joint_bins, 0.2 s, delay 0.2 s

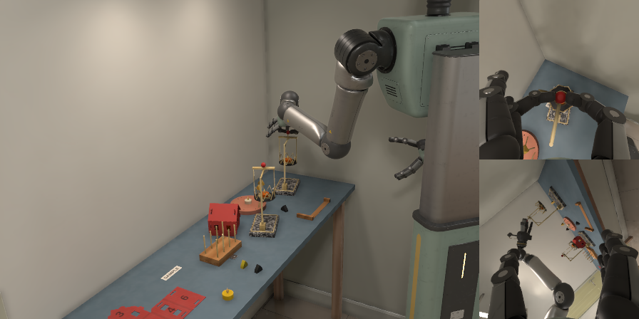R joints -35 45 -27 124 -8 1 -134, 314 -65 222, 56 75 -34, -61 10 -79, 126, tips 0 -75 145, 23 74 147, 0 74 147, -23 74 147. L joints 18 -1 17 93 -43 -70 93, 680 247 257, 62 -16 -77, -37 -92 -10, 12, tips 0 18 129, 23 -84 142, 0 -12 131, -23 -84 142. Torso joints 884. Base. Camera -1167 870 871, 91 -20 -35, -23 -97 -5

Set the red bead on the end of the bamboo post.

128 128 128 128 128 128 128 255 128 128 128 128 128 128 128 128 128 128 128 128 127 129 127 127 130 130 127 0 128 128 128 128 128 128 128 128 128 128 128 128 128 128 128 128
